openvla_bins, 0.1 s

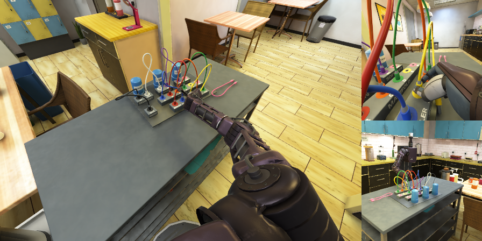R 53 -149 832, -36 -5 93, 78 -56 27, 0, tips 19 33 103, 14 52 106, 6 38 52, -8 36 47, -18 35 43. Base. Head -36 49. Camera 583, 0 -66 -75

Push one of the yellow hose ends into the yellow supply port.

128 128 128 128 128 128 0 129 121 131 126 138 132 128 128 128 128 128 128 128 128 128 128 128 128 128 128
